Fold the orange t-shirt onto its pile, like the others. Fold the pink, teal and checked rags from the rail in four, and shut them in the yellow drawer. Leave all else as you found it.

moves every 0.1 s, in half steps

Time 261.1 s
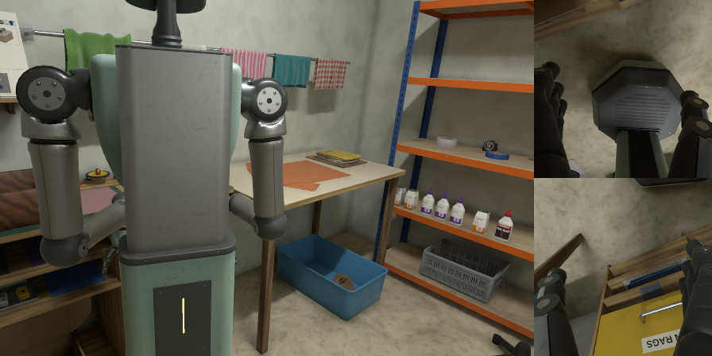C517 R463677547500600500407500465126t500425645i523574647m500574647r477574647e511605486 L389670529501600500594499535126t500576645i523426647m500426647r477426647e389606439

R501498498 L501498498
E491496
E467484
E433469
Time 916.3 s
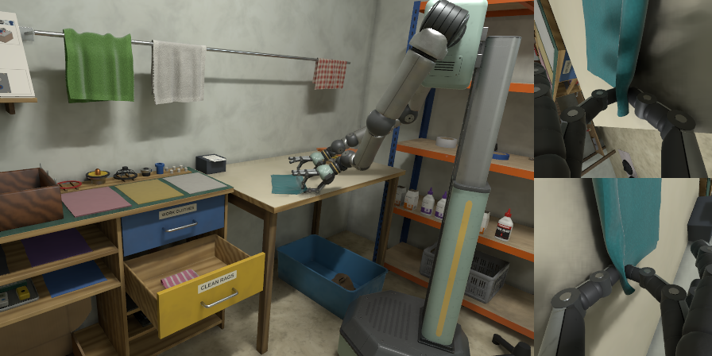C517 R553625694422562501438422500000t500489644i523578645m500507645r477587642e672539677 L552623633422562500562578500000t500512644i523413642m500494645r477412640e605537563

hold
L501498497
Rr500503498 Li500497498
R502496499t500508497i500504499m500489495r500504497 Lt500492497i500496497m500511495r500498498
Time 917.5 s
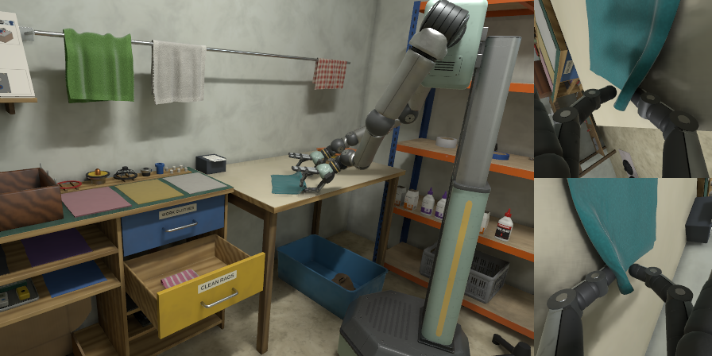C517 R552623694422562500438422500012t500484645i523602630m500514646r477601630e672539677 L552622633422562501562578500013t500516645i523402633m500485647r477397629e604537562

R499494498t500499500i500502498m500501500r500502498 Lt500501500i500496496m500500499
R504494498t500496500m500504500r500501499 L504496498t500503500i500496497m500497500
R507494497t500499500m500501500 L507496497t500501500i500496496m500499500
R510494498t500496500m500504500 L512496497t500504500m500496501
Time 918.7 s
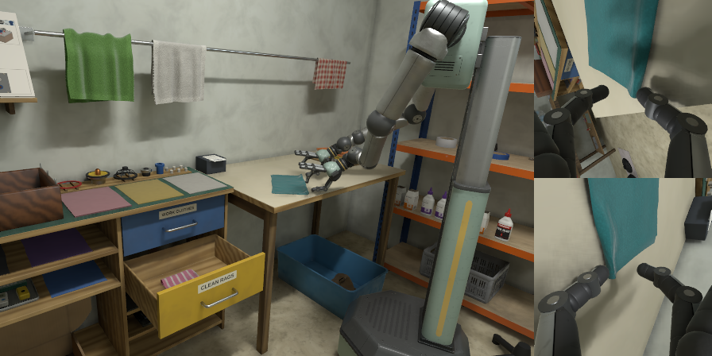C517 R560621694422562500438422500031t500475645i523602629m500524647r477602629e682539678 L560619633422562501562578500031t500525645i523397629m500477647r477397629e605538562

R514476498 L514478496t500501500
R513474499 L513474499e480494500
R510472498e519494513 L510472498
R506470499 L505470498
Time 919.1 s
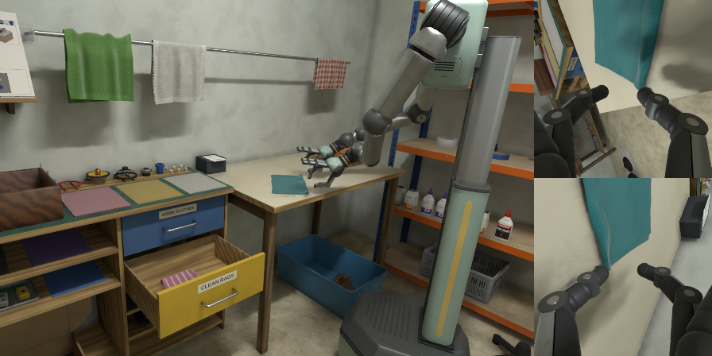C517 R562615694422562500438422500031t500475645i523602629m500524647r477602629e687538680 L562613633422562501562578500032t500525645i523397629m500476647r477397629e601537562

R505470498 L505470498
R504468498 L502468499
R504464498 L502466499e471482509
R502462499 L501462497e459474512
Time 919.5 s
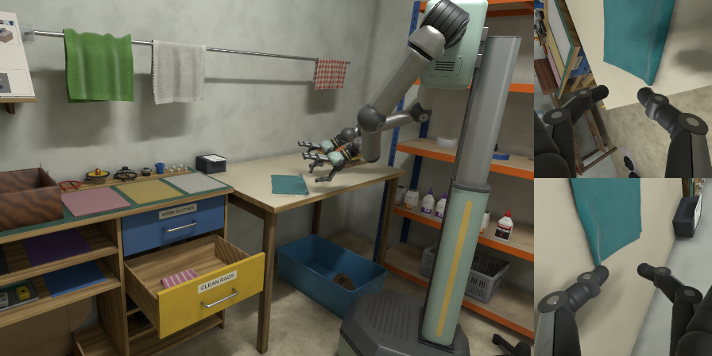C517 R563609694422562500438422501031t500475645i523602629m500524647r477602629e690537682 L563608633422563501563578500032t500525645i523397629m500476647r477397629e596534562

R502462499 L501460497e453470513
R501470497 L501472497e466478511
hold
L501496497
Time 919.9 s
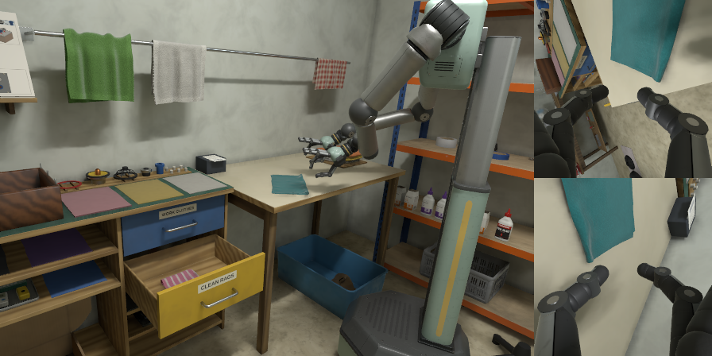C517 R563603694422562500438422501031t500475645i523602629m500524647r477602629e692536684 L563602633422562501562578500032t500525645i523397629m500476647r477397629e589529564

hold
hold
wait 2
R499498498 L500498500
hold
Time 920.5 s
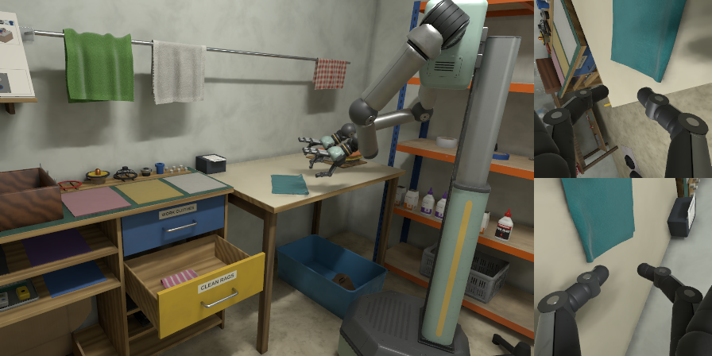C517 R563603694422562500438422501031t500475645i523602629m500524647r477602629e692536684 L562602633422562500562578500032t500525645i523397629m500476647r477397629e589529565

hold
R503494488497498497500 L498494490502504499500
R507490477491496491500 L496490482503510497500
R510484469487494486500 L493484475505516496500e456486446
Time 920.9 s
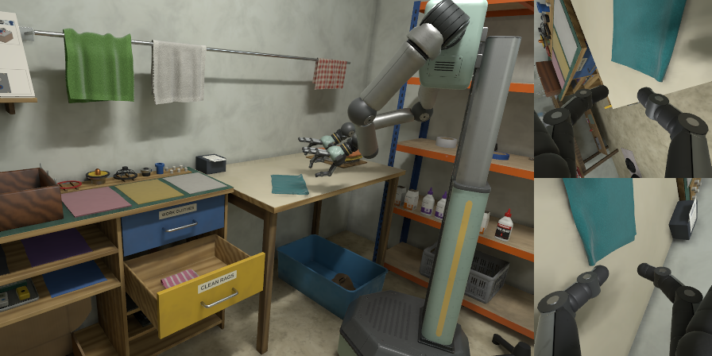C517 R564603691424565497435424502031t500475645i523602629m500524647r477602629e692536684 L562601632423563504563577498032t500525645i523397629m500476647r477397629e587529561

R513482461484494483500 L493480470506518493500e453484431
R514482458482494484500 L492480468507518492500e464492420
R514482458482492484500 L492480468507520492500
R515482460481492482500 L493480470506520493500
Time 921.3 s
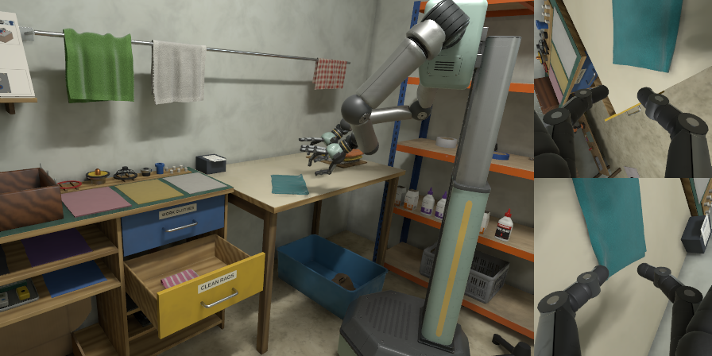C517 R566599683432572485427433508031t500475645i523602629m500524647r477602629e690535687 L560597626428567517567574493032t500525645i523397629m500476647r477397629e578526545

R514480458481492482500 L493480470506520493500
R515482456481492482500 L493482470507518492500
R513480457481492482500t500501500m500499500 L490480469508518494500t500499500m500501500
R515482456481494482500 L492480468508520494500
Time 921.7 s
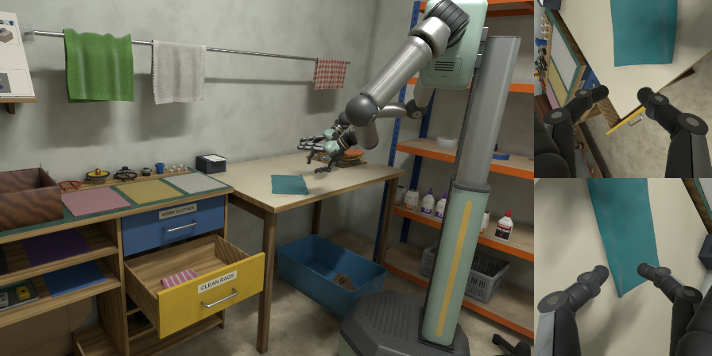C517 R570596674443577471418445513031t500475645i523602629m500524647r477602629e685534689 L558593620435569530569571486032t500525645i523397629m500476647r477397629e577525525

R515482456481494482500 L493482470507520492500
R515480456484498485500 L491482471505520491500
R515480456488502488500 L491480471503520488500
R515482451493510490500 L492480473500520485500
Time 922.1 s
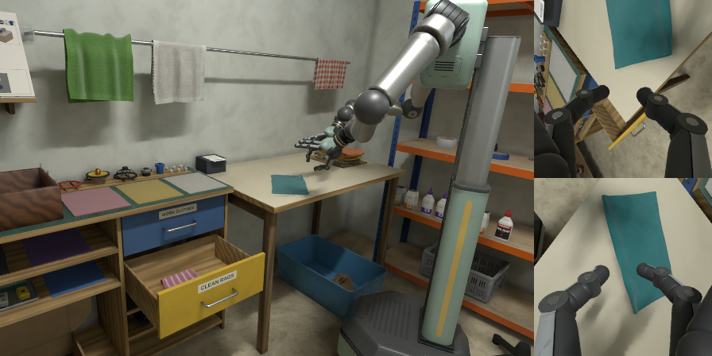C517 R573592664452579461412456518030t500475645i523602629m500523647r477602629e681534689 L556589614445572542571567479030t500525645i523397629m500477647r477397629e579520505

R513482450499518494500 L494480472496518482500
R509482448500522496500 L491480471495518480500
R506480447500522496500m500499500 L491482471495518480500
R503480444500524496500 L491484471494520481500
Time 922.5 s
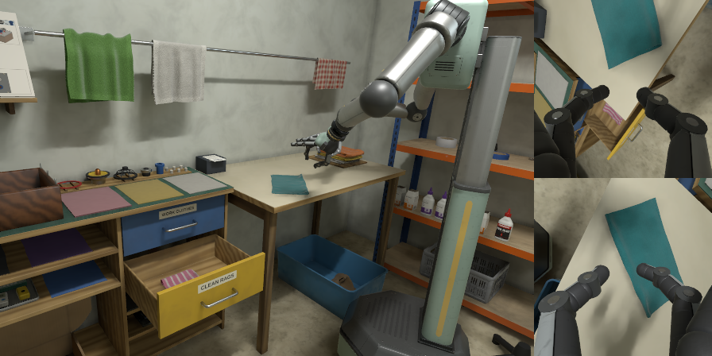C517 R575588653451581468414460532030t500475645i523602629m500523647r477602629e684538682 L554585608461580546576556467030t500525645i523397629m500477647r477397629e579513495

R501480445502522495500 L490484474494520481500
R502478442502522495500 L489482472494518481500
R500480443502522495500m500499500 L490482474494518481500t500499500m500501500
R499482445500520496500t500501500m500500501 L491482475494516481500
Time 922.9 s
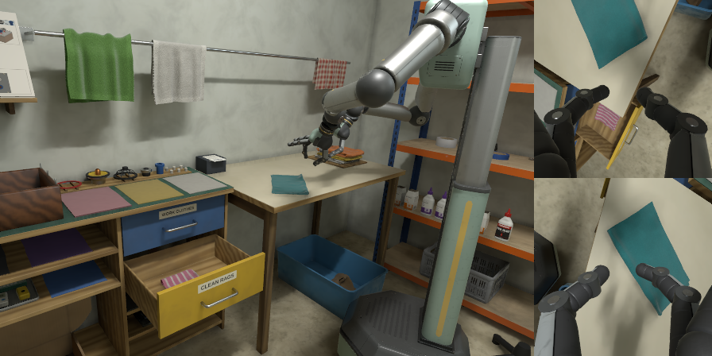C517 R574584641449583477419463545029t500475645i523602629m500522647r477602629e684541673 L552582603478586547577545454030t500524645i523397629m500477647r477397629e575506493

R499482450500518496500m500501500 L492484477494514483500
R500484461501514497500m500501500 L494488483496512486500
R499488470501512497500m500500499 L496490486498510490500
R501494484 L499494494
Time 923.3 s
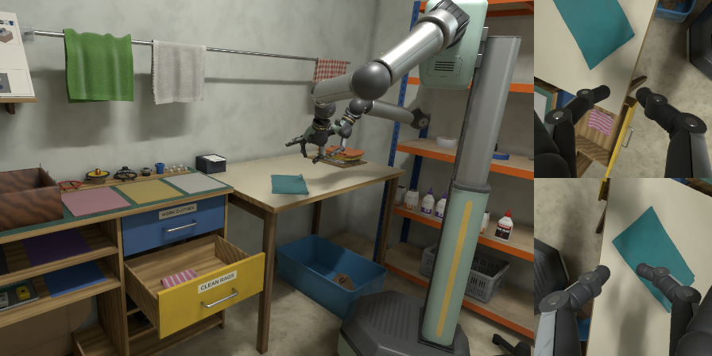C517 R574581632450585483423465553029t500476645i523602629m500522647r477602629e683543666 L550580599491588546577536447028t500524645i523397629m500478647r477397629e572502493

hold
hold
hold
hold
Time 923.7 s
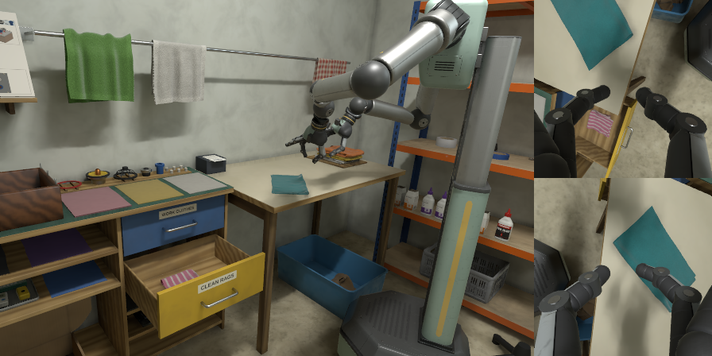C517 R574581631450585483424466555028t500476645i523602629m500522646r477602629e683544666 L550579598493589546576535445028t500524645i523397629m500478647r477397629e571502493

hold
R503500503 L503498501
L503498503
hold
hold
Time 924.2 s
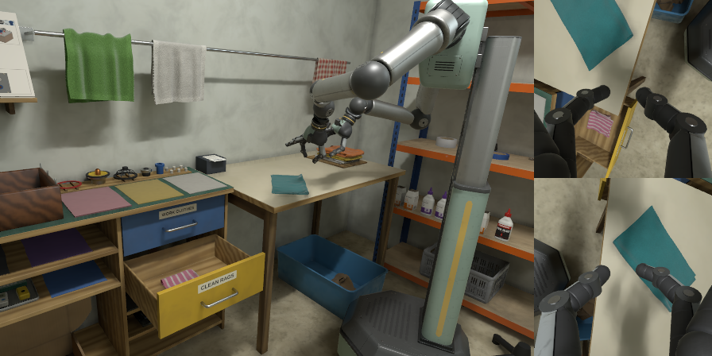C517 R574581631450585484424466555028t500476645i523602629m500522646r477602629e683544666 L550579599492589546576535445028t500524645i523397629m500478647r477397629e571502493

hold
B500502498
B501507492
B502515483
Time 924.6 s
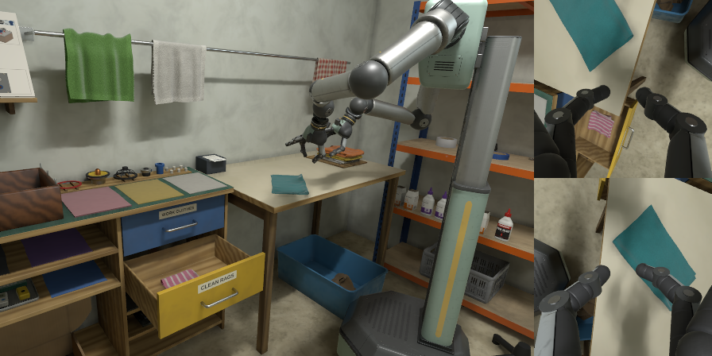C517 R574581632450585484424466556028t500476645i523602629m500522646r477602629e683544665 L550579599493589546576535445028t500524645i523397629m500478647r477397629e570502493

B503523474
B505531466
B506537459
B507544451
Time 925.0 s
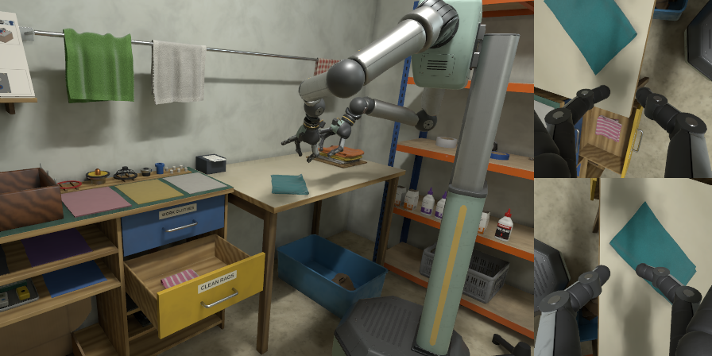C517 R572581630448585490431466564028t500476645i523602629m500522646r477602629e684544653 L544579601498589546569535436028t500524645i523397629m500478647r477397629e554502493

B508549445
B510554439
B511559434
B511563430
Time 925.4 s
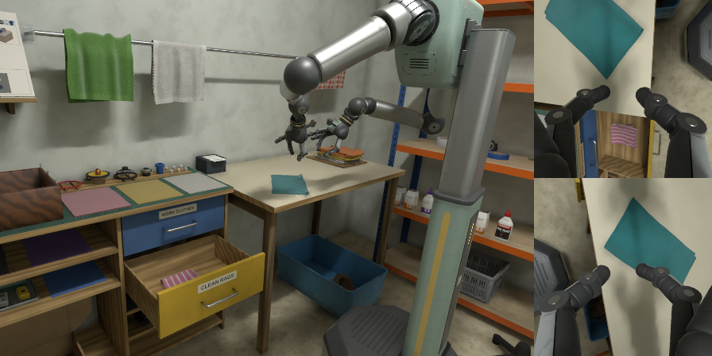C517 R568581629447585500445466576028t500476645i523602629m500522646r477602629e682544631 L535579605507589546556535424028t500524645i523397629m500478647r477397629e526502497

B512564428
B513566426
B513566425
B512565426
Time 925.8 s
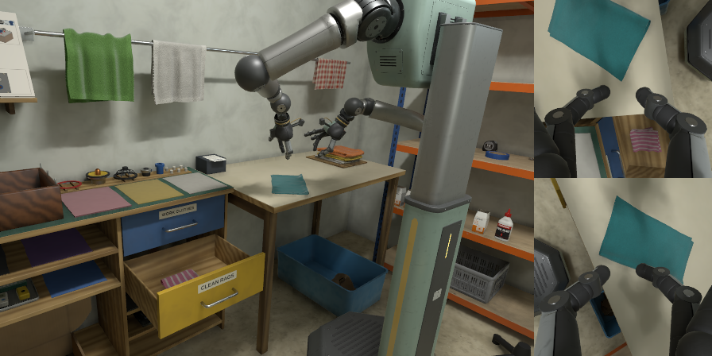C517 R563581628448585510460465585028t500476645i523602629m500522646r477602629e675544605 L526579611516589544540535415028t500524645i523397629m500478647r477397629e493502509

B512564427
B511561431
B511559434
B510554440
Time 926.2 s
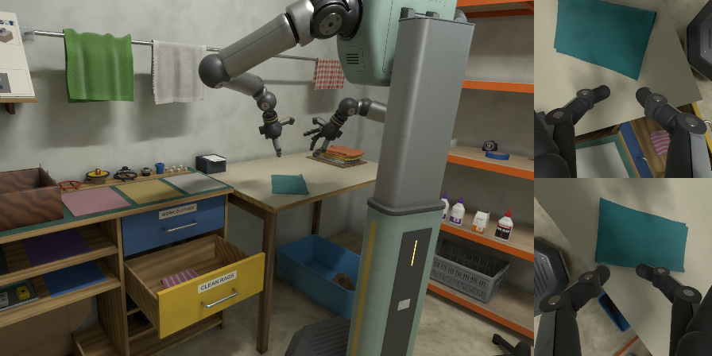C517 R557581628452585522481465592028t500476645i523602629m500522646r477602629e663544582 L518579620526589539519535408028t500524645i523397629m500478647r477397629e465502527

B509550443
B507545449
B506538457
B505531466
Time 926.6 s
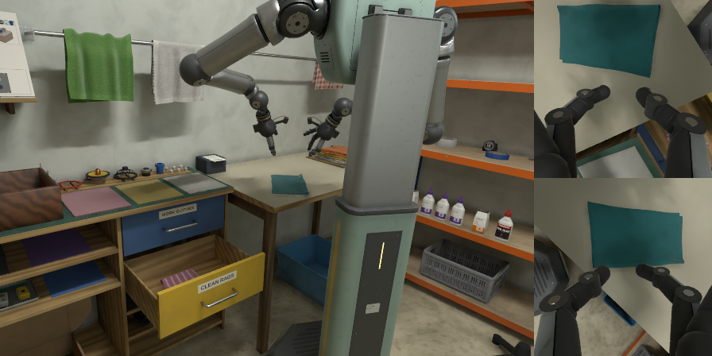C517 R555581630455585528494466594028t500476645i523602629m500522646r477602629e651544568 L514579627531589535507535406028t500524645i523397629m500478647r477397629e447502544

B503523474
B502516482
B501508491
hold
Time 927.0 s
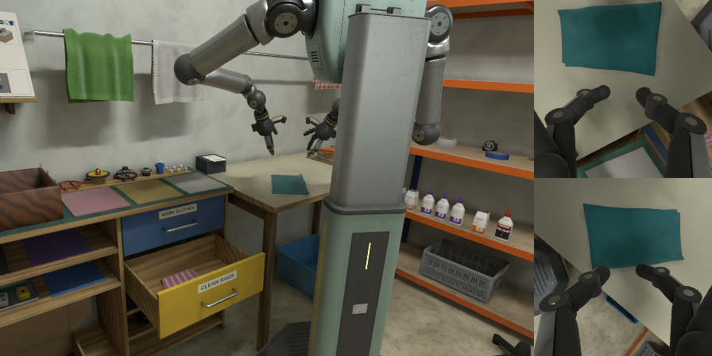C517 R553581630457585531499466594028t500476645i523602629m500522646r477602629e646543563 L513579630533589533501535406028t500524645i523397629m500478647r477397629e441502551

hold
hold
hold
hold
